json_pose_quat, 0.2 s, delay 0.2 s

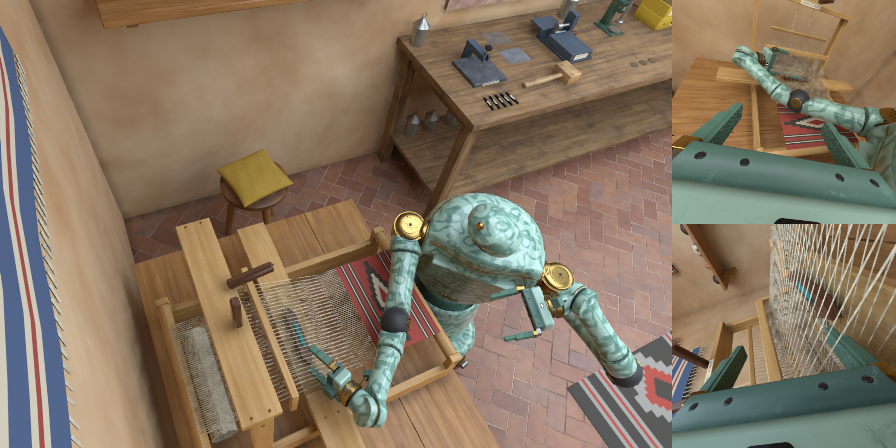R 665 -374 248, -40 -90 -16, 13 12 -98, 110. L 414 69 408, 42 -83 -38, -88 -47 4, 110. Camera 1123 -295 1537, -58 -11 -81, -34 93 11
{"right": {"position": [0.665, -0.374, 0.248], "rotation": [0.111, -0.182, -0.740, 0.638], "gripper": 0.110}, "left": {"position": [0.414, 0.069, 0.408], "rotation": [0.302, 0.716, -0.419, 0.469], "gripper": 0.110}}

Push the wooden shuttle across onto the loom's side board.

{"right": {"position": [0.658, -0.381, 0.247], "rotation": [0.144, -0.177, -0.707, 0.669]}}
